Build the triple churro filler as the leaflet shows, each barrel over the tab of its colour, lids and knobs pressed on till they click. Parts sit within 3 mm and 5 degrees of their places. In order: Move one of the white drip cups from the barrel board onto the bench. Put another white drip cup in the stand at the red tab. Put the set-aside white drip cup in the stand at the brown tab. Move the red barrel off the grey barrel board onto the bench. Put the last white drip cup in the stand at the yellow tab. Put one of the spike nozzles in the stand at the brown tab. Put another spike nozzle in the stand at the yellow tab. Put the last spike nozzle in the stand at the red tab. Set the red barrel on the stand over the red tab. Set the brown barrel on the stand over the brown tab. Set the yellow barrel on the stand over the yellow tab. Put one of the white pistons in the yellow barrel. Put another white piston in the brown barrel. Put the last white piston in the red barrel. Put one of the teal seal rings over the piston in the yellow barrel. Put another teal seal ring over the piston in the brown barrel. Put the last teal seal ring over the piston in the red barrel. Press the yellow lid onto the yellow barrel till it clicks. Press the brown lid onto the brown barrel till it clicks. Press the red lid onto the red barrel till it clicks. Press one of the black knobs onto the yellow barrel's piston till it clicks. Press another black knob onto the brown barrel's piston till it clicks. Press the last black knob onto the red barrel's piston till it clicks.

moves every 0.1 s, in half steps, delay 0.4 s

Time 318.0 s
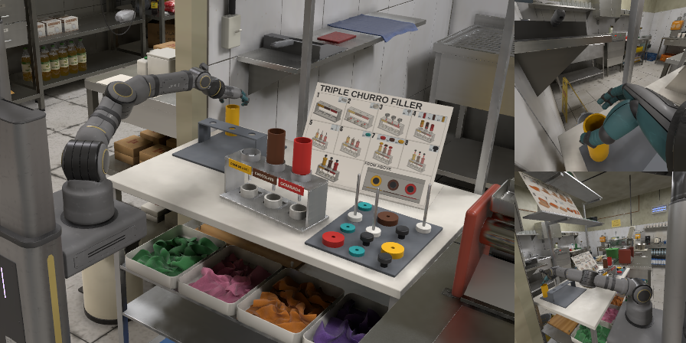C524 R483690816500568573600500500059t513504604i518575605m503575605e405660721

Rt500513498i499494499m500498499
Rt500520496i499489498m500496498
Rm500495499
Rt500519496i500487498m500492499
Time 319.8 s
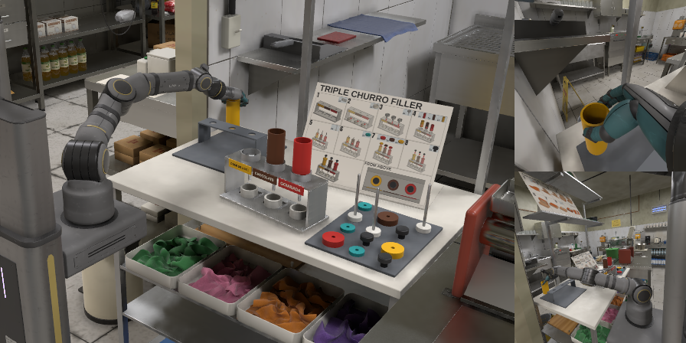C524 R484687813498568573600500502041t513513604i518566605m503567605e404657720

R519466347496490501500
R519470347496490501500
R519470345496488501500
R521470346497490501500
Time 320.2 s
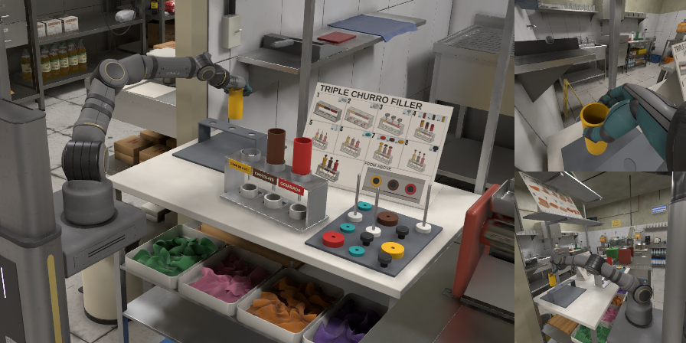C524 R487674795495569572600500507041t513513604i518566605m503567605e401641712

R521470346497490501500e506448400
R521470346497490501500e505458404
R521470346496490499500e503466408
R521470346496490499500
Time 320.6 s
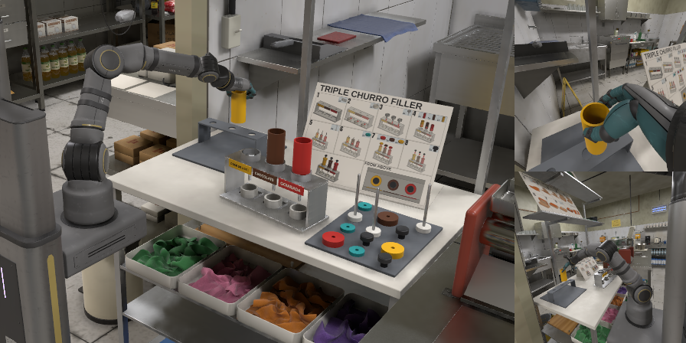C524 R490669773491570571599500512041t513513604i518566605m503567605e401626696

R521470346497490501500
R521470346497490501500
R521470346497490501500
R521470346498490499500
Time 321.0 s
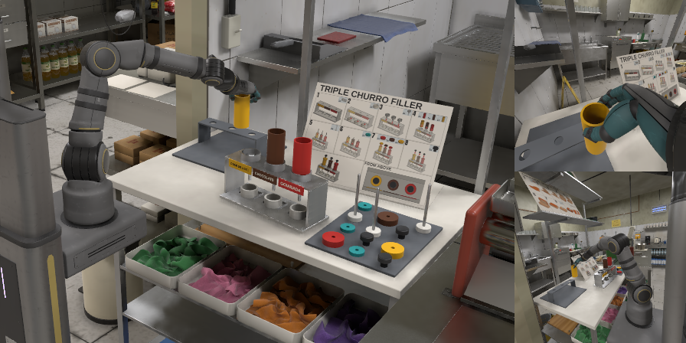C524 R493665750488571570599500517041t513513604i518566605m503567605e402619681

R522470349498490499500
R520470354498490499500
R519474364497490501500
R515488386497492501500
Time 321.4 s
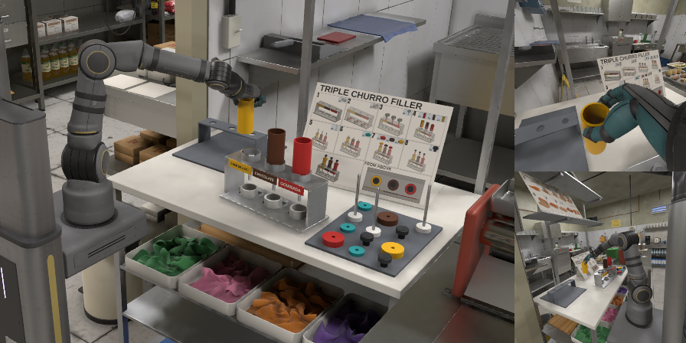C524 R496660726485571568598500522041t513513604i518566605m503567605e403616669

R513502409497492501500
R509516439
R507524462
R502524482
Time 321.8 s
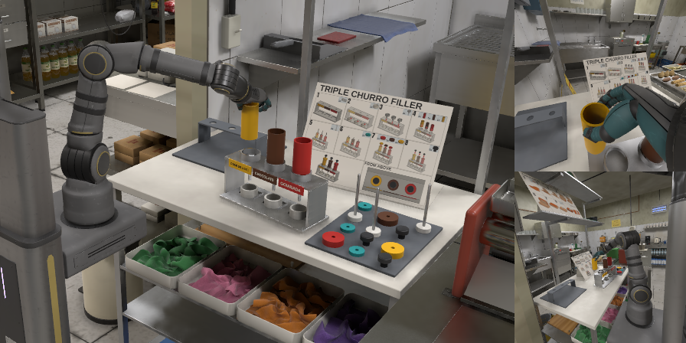C524 R499656705481572567596500527041t513513604i518566605m503567605e405616666

R501520492
hold
hold
R502502501
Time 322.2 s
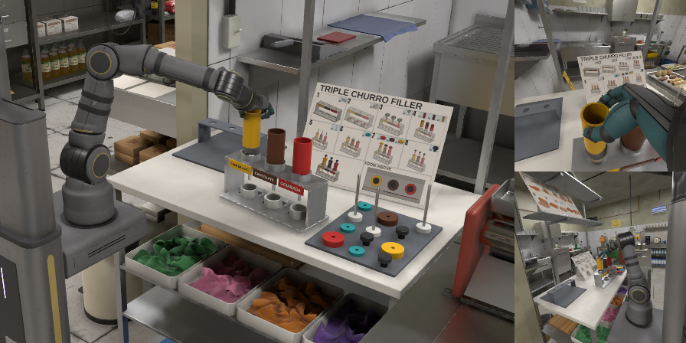C524 R500658695479573566595500530041t513513604i518566605m503567605e409617669

hold
hold
hold
hold
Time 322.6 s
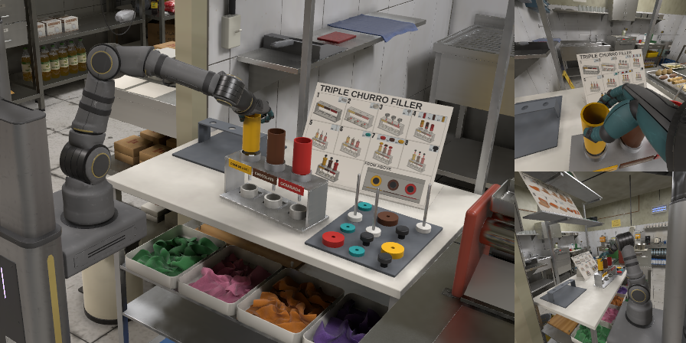C524 R500660694479573566595500530041t513513604i518566605m503567605e410617670

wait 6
R499500502
hold
hold
hold
R500508500
R500516500
R500522500
R500526500
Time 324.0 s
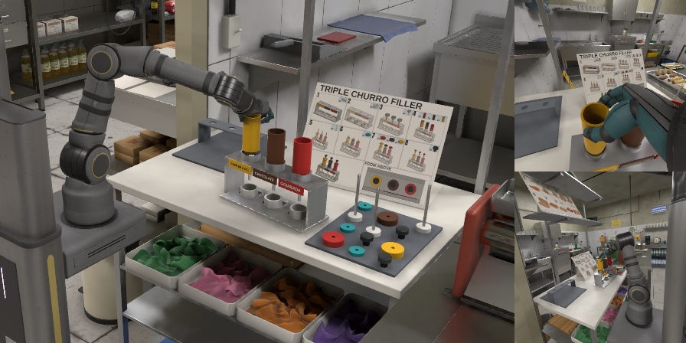C524 R500660694479573565595501530041t513513604i518566605m503567605e410617670

R499526502
R499524504
R499518504
hold
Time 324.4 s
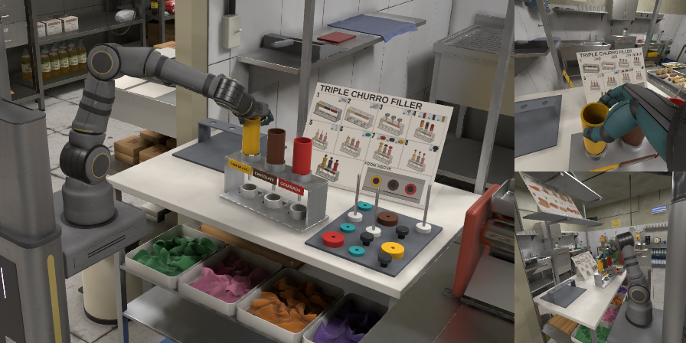C524 R500663694479573565595500530041t513513604i518566605m503567605e410618670

hold
hold
Rt500518497i499489498m501493499
Rt500515498i499492500m501495499
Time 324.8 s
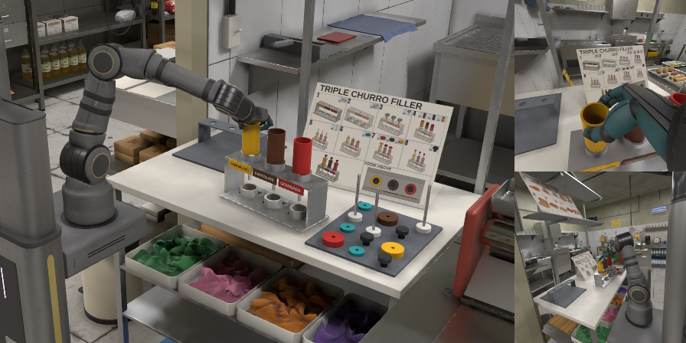C524 R500666694479573566595500530041t513513604i518566605m503567605e410618671

Rt500503502i500501502m501502501
Rt500489501i501516501m501512501
Rt500481500i502520499m501515501
Rt500482499m501518500
Rt500486498i501509498m501513499
Rt500493498
hold
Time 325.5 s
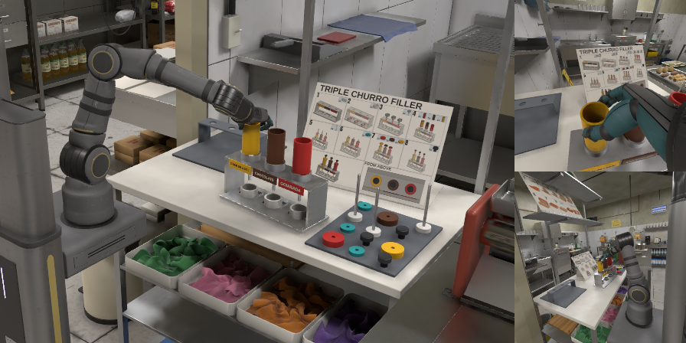C524 R500666694479573566596500530048t513511606i518571607m504571606e410618671

R502498501
R502488501
R502472501
R500450500e491498495
